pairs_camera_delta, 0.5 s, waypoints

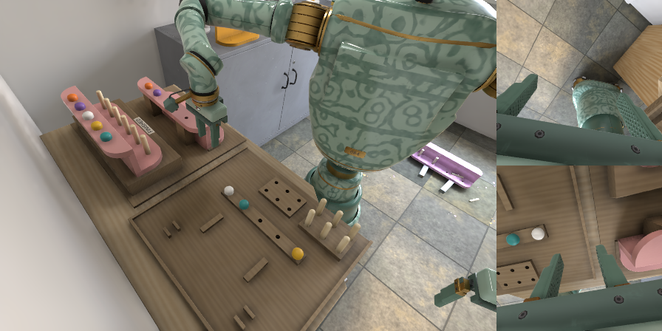R -110 -78 708, -5 67 74, -69 -55 46, 46. L 428 281 484, -5 68 74, -91 -34 25, 110. Base. Camera 638, 5 -68 -74

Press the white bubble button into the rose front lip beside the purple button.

R: position x=+52 y=+100 z=+1 rotation rx=-0.6 ry=+0.0 rz=+0.0 | L: position x=+0 y=+0 z=+0 rotation rx=+0.1 ry=+0.0 rz=+0.1 | base forward=+0 left=+0 turn_left=+0.0
